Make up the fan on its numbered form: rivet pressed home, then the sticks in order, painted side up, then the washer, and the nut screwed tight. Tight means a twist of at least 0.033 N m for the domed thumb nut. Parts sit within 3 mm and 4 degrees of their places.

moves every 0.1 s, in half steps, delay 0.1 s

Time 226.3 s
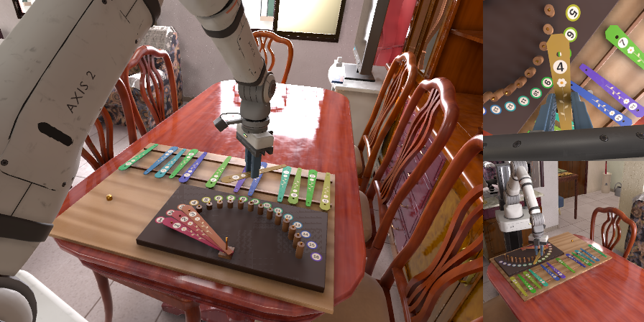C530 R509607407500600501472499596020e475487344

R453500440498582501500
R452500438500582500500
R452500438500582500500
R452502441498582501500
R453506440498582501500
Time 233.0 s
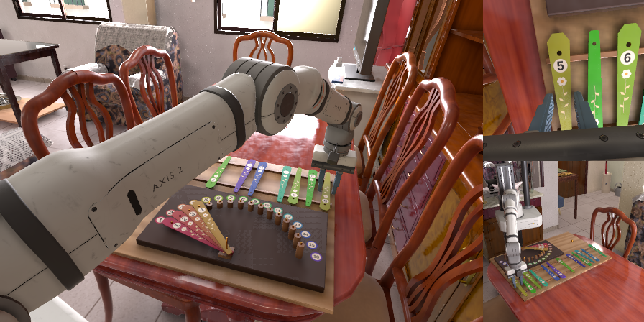C530 R567626419500600501405500530028e508536354

hold
hold
hold
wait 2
R499492498
R499478498
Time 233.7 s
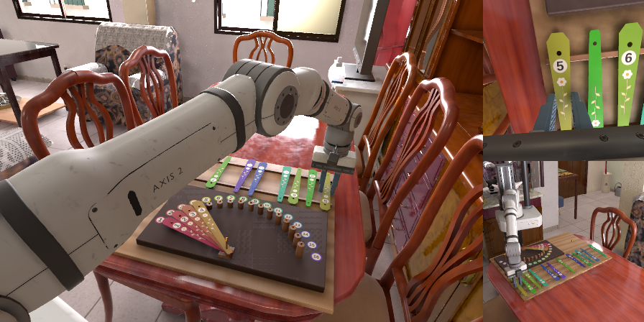C530 R567627419500600501405500530020e508537354

R495456496500506500500
R484432492500516500500
R464424482500534500500
R440432469498554501500
R424452461498568501500
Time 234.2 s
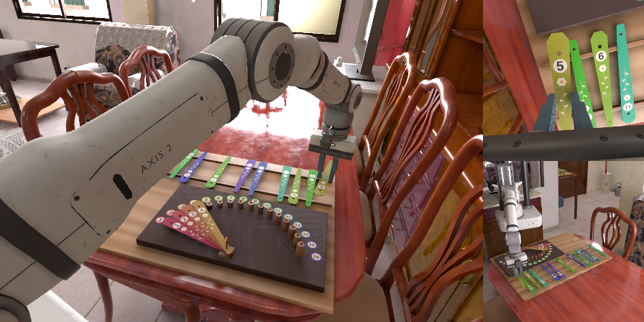C530 R561612416501600501412500548020e504523351

R415476456498578501500
R411492454500584500500
R411500454500584500500
R410500455500584503500
R410500455500584503500
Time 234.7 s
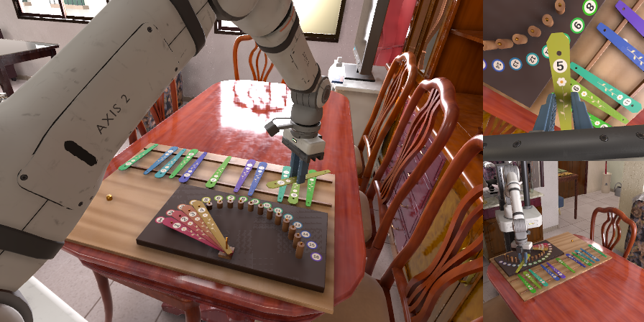C530 R538608404501600501467500594020e492498344

R410500452498586501500
R410500452500586500500
R410498455500584500500
R410498455500584503500
R410502455500584503500
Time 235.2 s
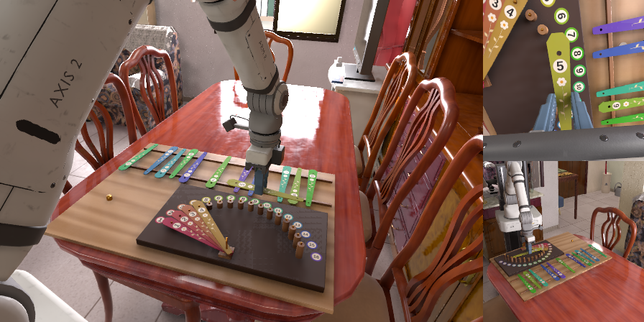C530 R511608390500600501551499586020e477482336

R411506454500584500500
R419510458500578500500
R429512465500568500500
R449512475498550501500
R471510484500528503500
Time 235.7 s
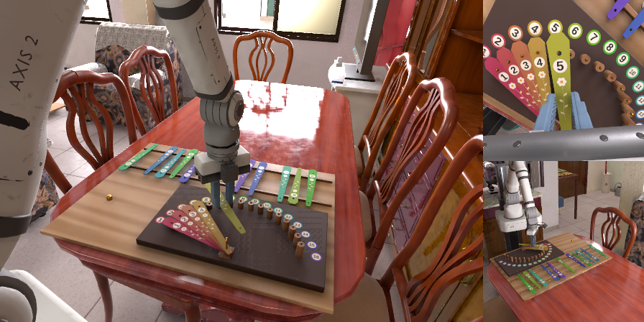C530 R492610381501600500592499540020e468476332

R487506492501514502500
hold
R500500500
hold
hold
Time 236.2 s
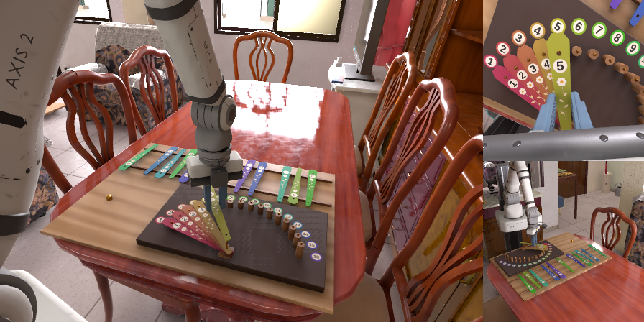C530 R489611379500600501595500531020e467476332

R500502500
R499506498500498500500
R499510498
R500514500
R500520500
R502524499
